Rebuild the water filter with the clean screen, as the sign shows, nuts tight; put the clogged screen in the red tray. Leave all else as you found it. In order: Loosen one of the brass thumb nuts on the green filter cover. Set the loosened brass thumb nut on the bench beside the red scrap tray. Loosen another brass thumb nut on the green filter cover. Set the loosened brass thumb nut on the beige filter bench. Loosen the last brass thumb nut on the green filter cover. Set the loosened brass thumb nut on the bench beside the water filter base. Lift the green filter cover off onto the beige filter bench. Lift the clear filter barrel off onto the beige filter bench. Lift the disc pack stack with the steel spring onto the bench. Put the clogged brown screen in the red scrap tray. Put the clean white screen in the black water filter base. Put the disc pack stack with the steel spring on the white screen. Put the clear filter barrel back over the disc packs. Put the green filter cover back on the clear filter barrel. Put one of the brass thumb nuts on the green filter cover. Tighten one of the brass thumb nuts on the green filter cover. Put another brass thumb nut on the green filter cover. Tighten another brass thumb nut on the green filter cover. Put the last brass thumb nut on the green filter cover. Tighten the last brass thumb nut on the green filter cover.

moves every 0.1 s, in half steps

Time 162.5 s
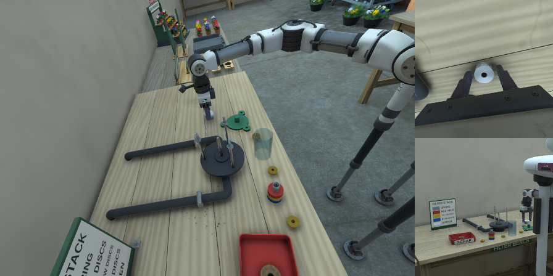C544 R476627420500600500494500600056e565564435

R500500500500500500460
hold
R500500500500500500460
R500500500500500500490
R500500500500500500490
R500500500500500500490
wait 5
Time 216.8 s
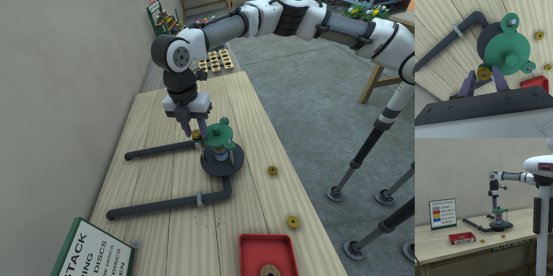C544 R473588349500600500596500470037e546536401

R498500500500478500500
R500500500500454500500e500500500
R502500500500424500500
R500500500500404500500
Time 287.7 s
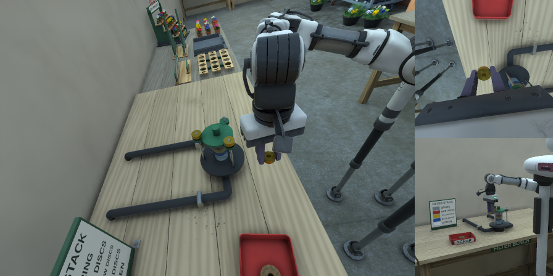C544 R515586321501600500403501476028e544547405

R457466580502394502500e527484543
R457470582502394502500e524500541
R454478585502396500500e518520538
R452482589502396500500e520514536
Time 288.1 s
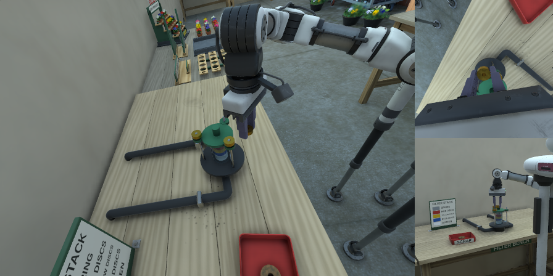C544 R506580339500600500448500415028e550547414

R452490589502398500500e534476538
R452496587500404500500e542452537
R459504576500418502500e535464530
R467514559500436502500e520496522
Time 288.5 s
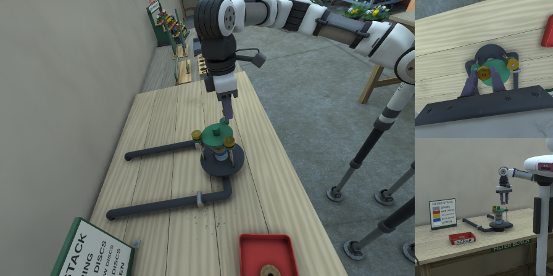C544 R496579358500600500515500401028e557542421

R480520534502460500500
R492520515500482500500
R498512504500494500500
R500504500
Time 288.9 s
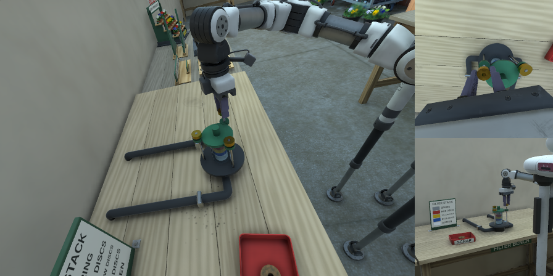C544 R494583363500600500533500406028e558544423

hold
hold
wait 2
R500502500
R500506500
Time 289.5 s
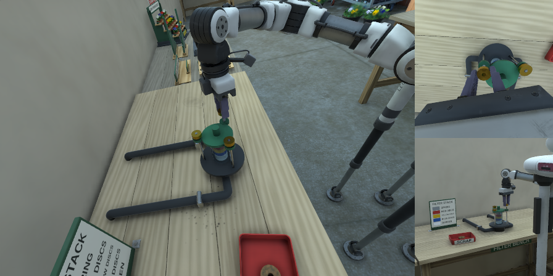C544 R494583363500600500533500406028e557544423

R500510500
R500512500
R500512500
R500512500
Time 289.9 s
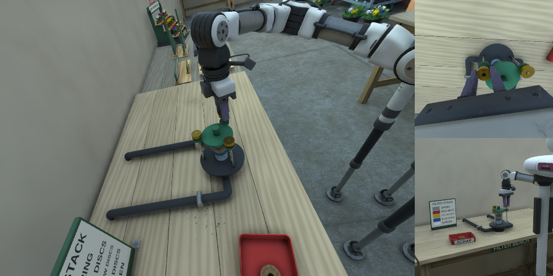C544 R494586363500600500533500406028e557546423

R500510500
R500510500
R500508500
hold
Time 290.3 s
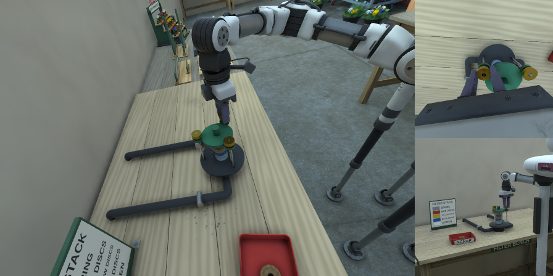C544 R494588363500600500533500406028e557547424

hold
R498500500500522502500e504490500
R500500500500548502500
R500500500500576500500e506484501
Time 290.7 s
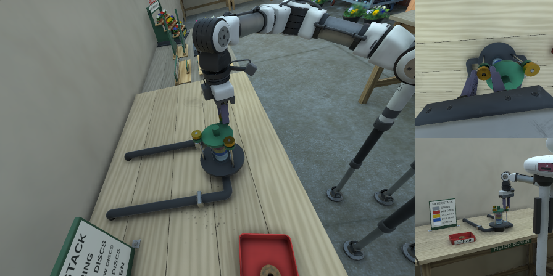C544 R494588363500600500517500401028e558546424

R500500500500596500500
R500500500500606500500e506480499
R500500500500608500500
R500500500500608500500e506476497
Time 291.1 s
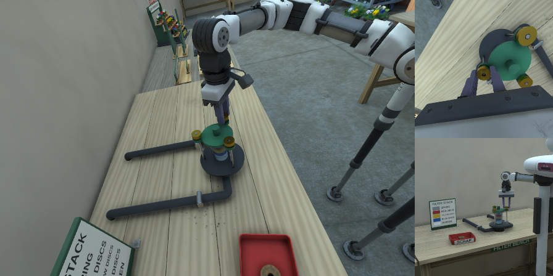C544 R494588363500600501445501417028e559542423

R500500500498608500500
R500502500498608500500e508474497
R500502500498608500500
R500500500500608500500
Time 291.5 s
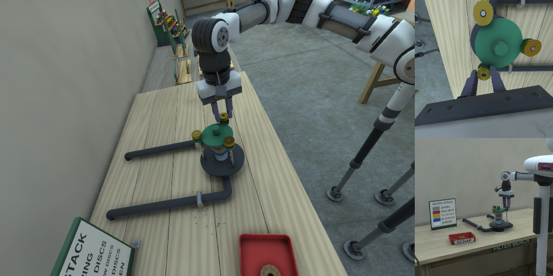C544 R494588363500600500402500482028e560537423

R500500500500608500500e500502500
R500500500500608502500
R498500500500608500500e500500500
R498500500498608500500e500502502
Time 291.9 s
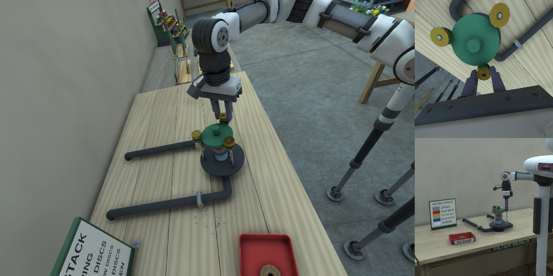C544 R494588363501600500419501558028e561536423

R498502500500608502500
R498502500500608502500e500500500
R498502500498608500500
R498502500498608500500
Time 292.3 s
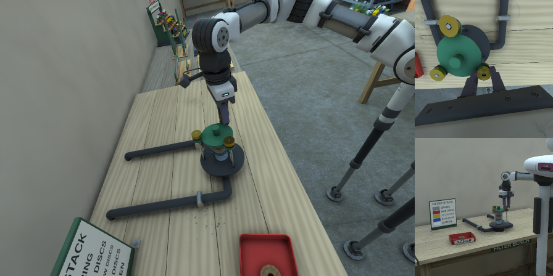C544 R494588363501600500486500599028e561536423

R498500500500608502500e498508502
R498500500500608502500
R498500500498608502500
R498500500498608502500e500502502
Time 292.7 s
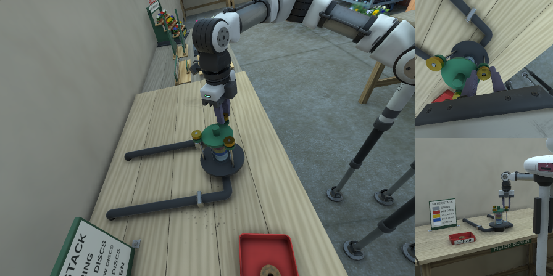C544 R494588363500600500561500579028e561536423

R498500500498608502500
R498500500498608502500
R498500500498604502500e498508502
R498500500500586502500
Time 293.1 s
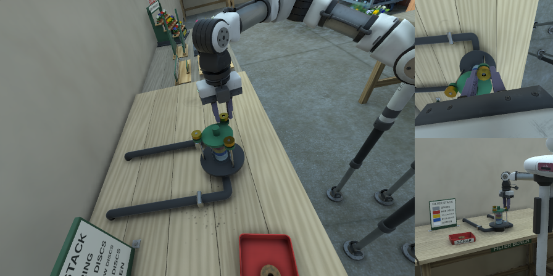C544 R494588363500600500599500512028e561536423

R498500500500562502500
R498500500500534502500
hold
R498500500500502502500
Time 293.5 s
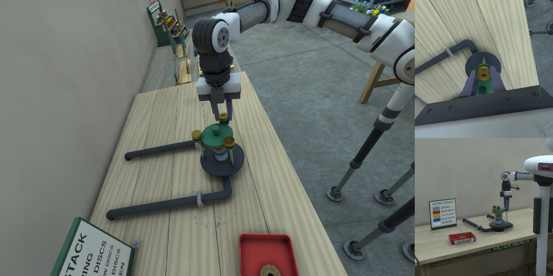C544 R494588363500600500598500482028e561536423

hold
R498502500500500500510
R498502500500500500509
hold
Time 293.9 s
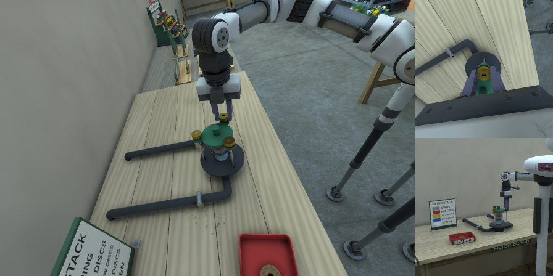C544 R494588363500600500598500481028e561536422

hold
hold
R500500500
R502498500500494502500
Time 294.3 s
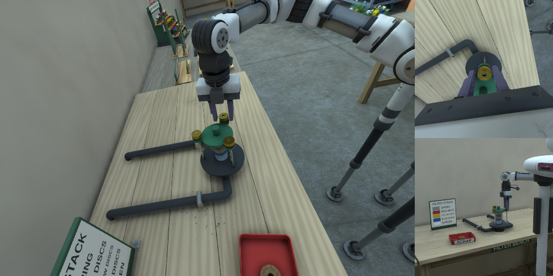C544 R493588363500600500598500482037e561536422

R502498500500476502500
R500498500500454500500
R500500500500426498500e494516501
R500500500500404500500
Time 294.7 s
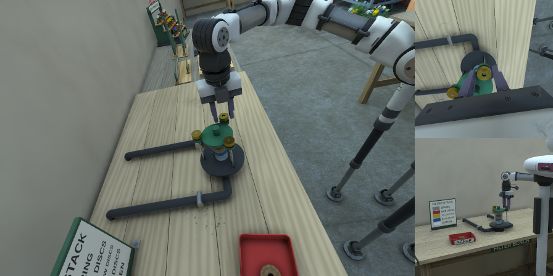C544 R494588363500600500597500524037e560538423

R500500500500394500500e494522503
R500500500502392500500
R498500500502392500500e494518501
R500500500500392500500
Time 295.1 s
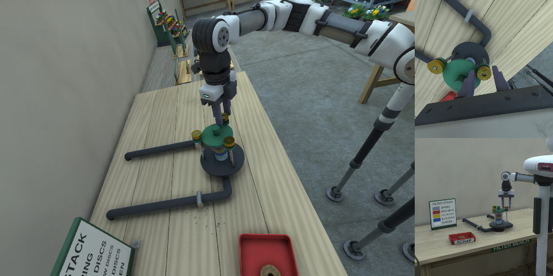C544 R494588363500600500550500587037e559543424

R500500500500392500500
R500500500502392500500e494518499
R500500500502392500500
R502498500500392500500e498506500
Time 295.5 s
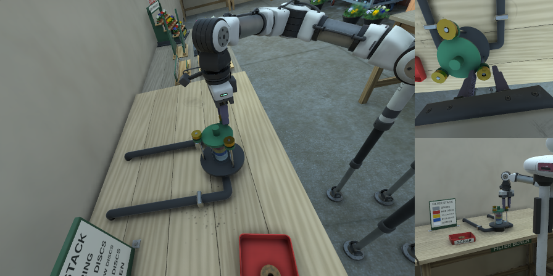C544 R494588363500600500472500596037e557548424

R500500500500392500500e504486500
R500500500502392500500e502488498
R500500500502392500500
R500502500500392500500e496510500
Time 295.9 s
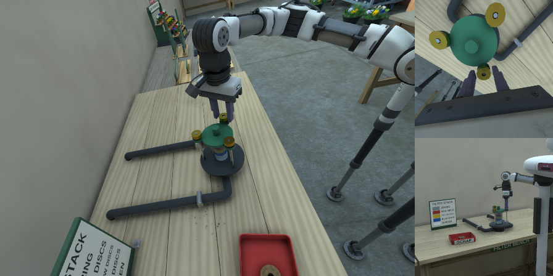C544 R494588363500600500411500546037e557548424

R500502500500392500500e504486500
R500500500502392500500e504488500
R500498500502392500500
R500500500500392500500e494518499
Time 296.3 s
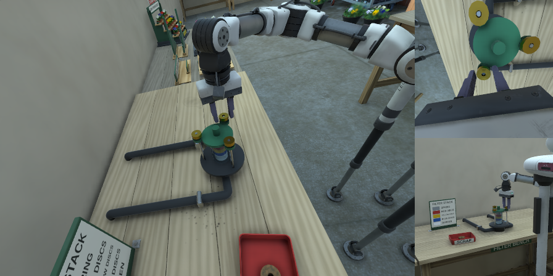C544 R494588363500600500405500468037e557547424

R500500500500392500500e504490500
R500500500500392500500e506484501
R500500500500392500500
R500502500500392500500e498512502
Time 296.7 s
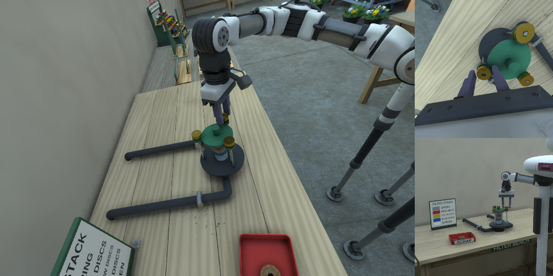C544 R494588363500600500457500410037e557547424

R500500500502392500500e502494500
R500498500502396500500e504488500
R500500500500416500500e502494500
R500500500500438500463
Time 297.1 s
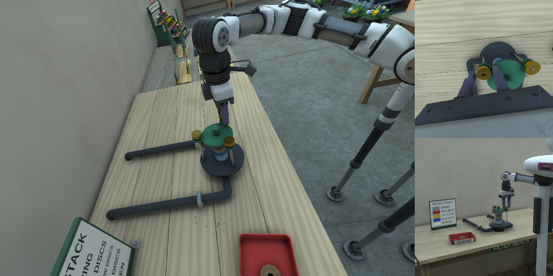C544 R494588363500600500524500403037e557546424

R500500500500466500500
hold
hold
R500500500500504500500
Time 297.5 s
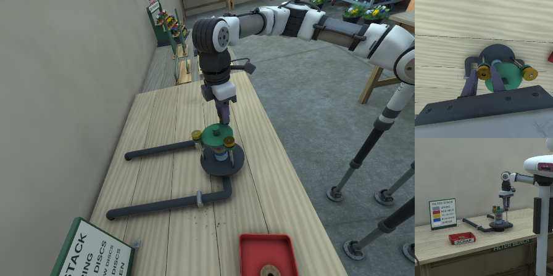C544 R494588363500600500533500406028e557547424

R500500500500522500500
R500500500500546500500e504490500
R500500500500576500500
R500500500500598500500e506484501
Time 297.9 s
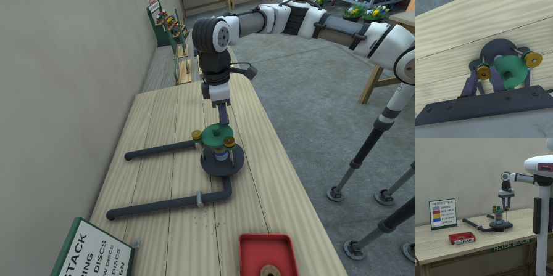C544 R494588363500600500491501400028e558546424

R500500500500606500500e506478499
R500500500500608500500e508476499
R500500500498608500500
R500500500498608500500e508476499
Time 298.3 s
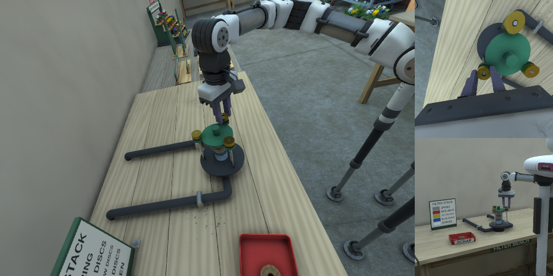C544 R494588363501600500422501437028e559541423

R500502500500608502500
R500502500500608502500e508474497
R500502500498608500500
R500502498498608500500e502498500
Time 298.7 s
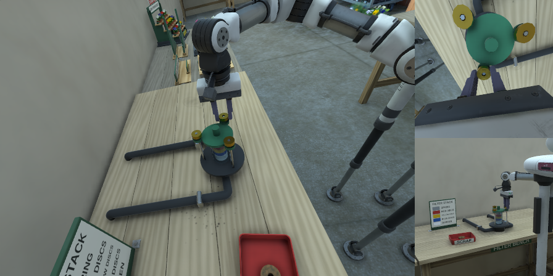C544 R494588363500600500401500512028e561536423

R498502498500608500500
R498502498500608500500
R498502500498608502500e500508504
R498502500498608502500
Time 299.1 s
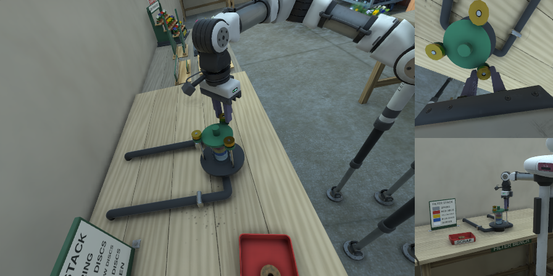C544 R494588363500600500440500580028e561536423

R498502500500608500500
R498502500500608500500e498506502
R498502500500608502500
R498502500498608500500
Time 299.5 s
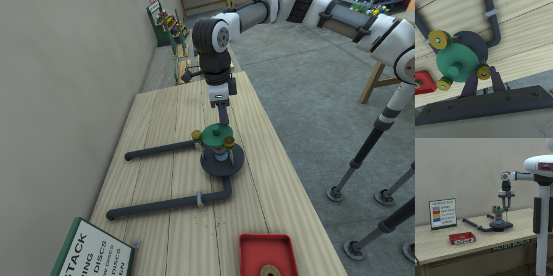C544 R494588363500600500516500599028e561536423

R498502500498608500500e500506502
R498502500500608502500
R498502500500608502500e500504502
R498502500500608502500
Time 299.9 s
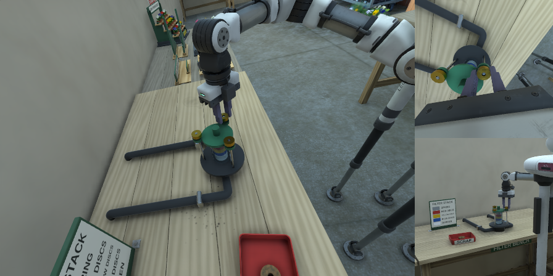C544 R494588363500600500582500557028e561536423

R498502500500608500500
R498502500498606500500e502500502
R498500500500586502500e497516506
R498502502500562502500
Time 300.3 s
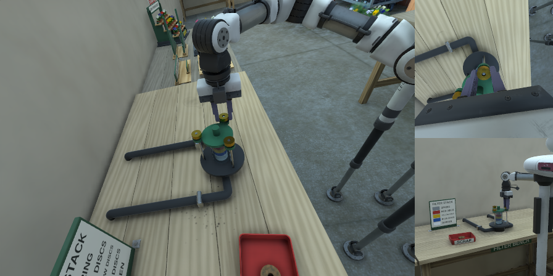C544 R494588363500600500600500491028e560537423

R498500500500534502500
hold
hold
R500500502500500500510
R500500502500500500509
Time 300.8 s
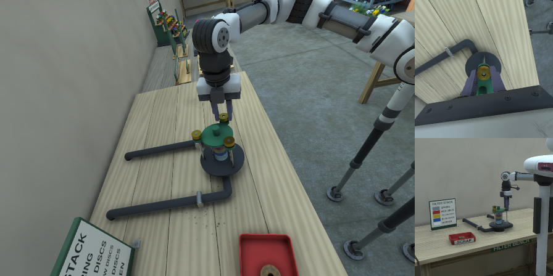C544 R494588363500600500598500481028e560537423

hold
hold
R500500498500496500500
R500500498500476500500
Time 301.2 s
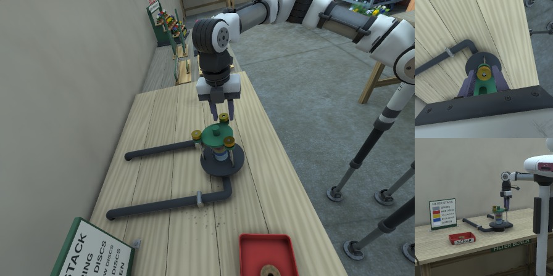C544 R494588363500600500598500482037e560537423

R500500500500452500500
R498500500500426502500e498516504
R500500500500404502500
R500500500502394500500e494518501
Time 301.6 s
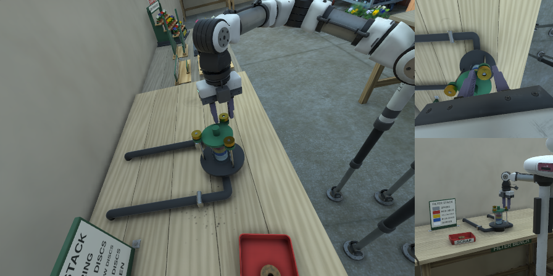C544 R494588363499600500594501534037e560541424

R500500500502392500500
R500500500500392500500
R500502500500392500500e494520501
R500500500502392500500
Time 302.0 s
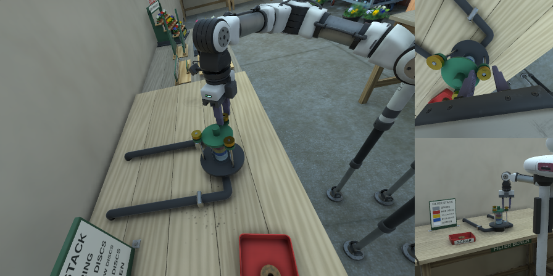C544 R494588363500600499541501591037e558545424

R500500500502392500500
R500500500500392500500e494516499
R500500500502392500500e500494498
R500500500502392500500e504482498
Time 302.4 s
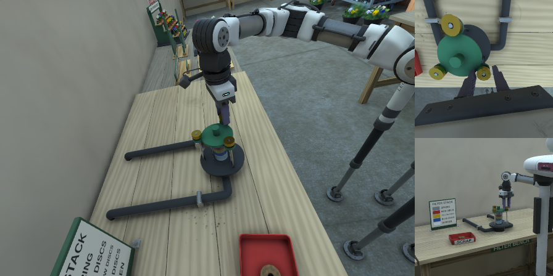C544 R494588363500600500463500593037e557548424

R500500500502392500500
R500500500500394500500e496512500
R500502500500392498500e498500498
R500500500502392500500e504482498
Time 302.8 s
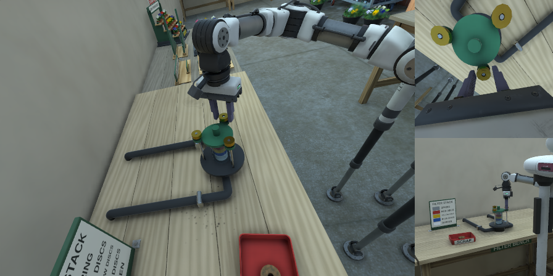C544 R494588363501600500407501538037e557548424

R500498500502392500500
R500500500500392500500e498512502
R500502500500392500500e500506502
R500500500500392500500e504488500
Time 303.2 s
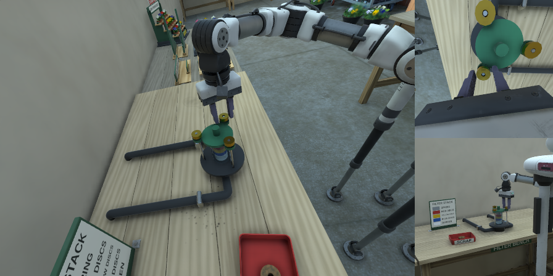C544 R494588363500600500409500459037e557548424

R500498500500392500500e504490500
R500498500500392500500
R500500500502392500500e498514502
R500502500502392500500e502494500
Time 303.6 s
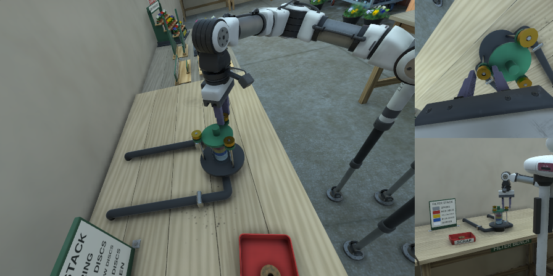C544 R494588363500600500466500406037e557548424

R500500500500396500500e504488500
R500500500500414500500
R500500500500438500500e500506502
R500500500500466500500
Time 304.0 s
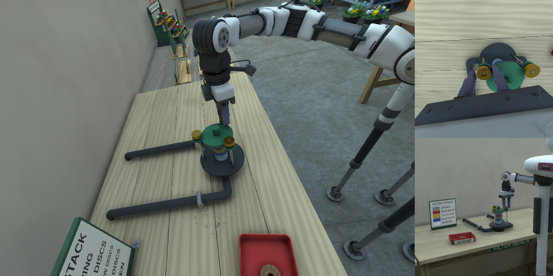C544 R494588363500600500529500404037e557547424

hold
hold
R500500500500502500463
hold
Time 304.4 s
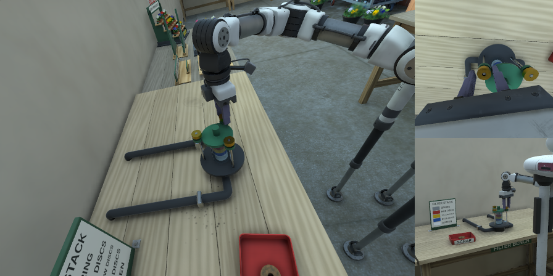C544 R494588363500600500533500406037e557547424

hold
hold
hold
hold
R500500500500504500500
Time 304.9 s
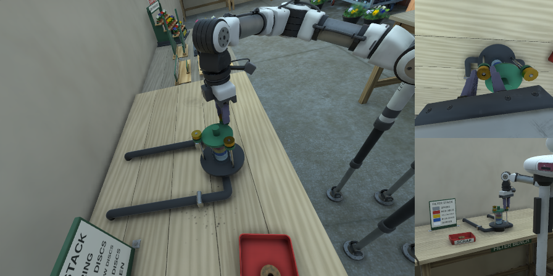C544 R494588363500600500533500406028e557547424

R500500500500522500500
R500500500500546500500
R500502500500574500500e506484501
R500502500500596500500
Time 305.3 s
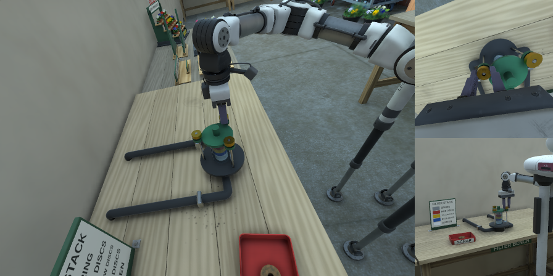C544 R494588363500600501492501400028e558546424

R500502500500606500500e506480499
R500502500498608500500
R500502500498608500500e508478499
R500502500500608500500
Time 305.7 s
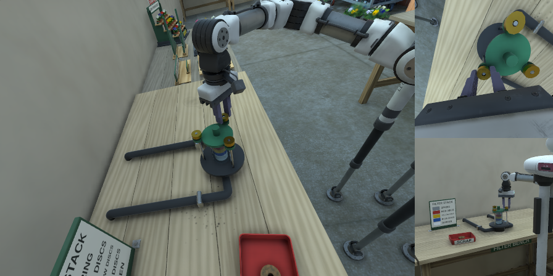C544 R494588363500600500422501437028e559541423

R500502500500608500500e508478499
R500502500500608500500e508474497
R500502500500608500500
R500502500500608502500
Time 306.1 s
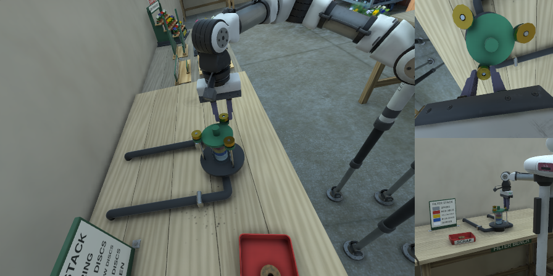C544 R494588363501600500401501512028e560537423

R498502500500608502500e500502502
R498502500498608500500
R498502500498608500500
R498502500500608500500e500502500
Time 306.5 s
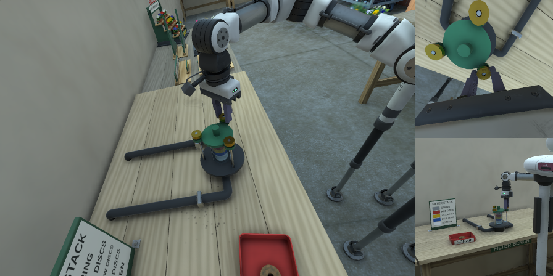C544 R494588363501600500440500580028e561536423

R498502500500608500500
R498502500500608502500e500510504
R498502500500608502500
R498502500498608500500
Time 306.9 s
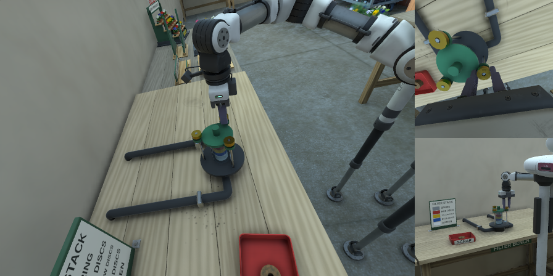C544 R494588363500600500516500599028e561537423

R498502500498608500500e500502502
R498502500500608500500
R498502500500608500500e502498500
R498502500500608502500e500510504
